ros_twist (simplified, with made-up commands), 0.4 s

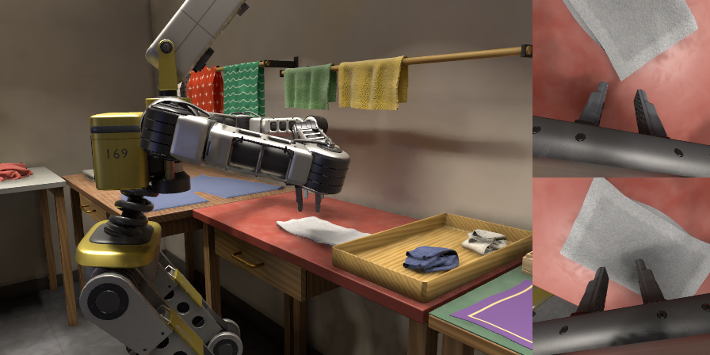R 394 60 839, 10 23 -97, 92 -40 0, 37. L 445 198 839, -5 -12 -99, -92 40 0, 37. Base. Camera 105 -1038 1130, 15 97 -18, 99 -16 -2

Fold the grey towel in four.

right_twist: {linear: {x: -0.059, y: 0.072, z: -0.011}, angular: {x: 0.03, y: -0.02, z: -0.64}}
right_gripper: {position: 0.037}
left_twist: {linear: {x: -0.018, y: -0.011, z: -0.009}, angular: {x: 0.04, y: -0.03, z: -0.62}}
left_gripper: {position: 0.037}
cmd_vel: {linear: {x: 0.000, y: 0.000}, angular: {z: 0.000}}
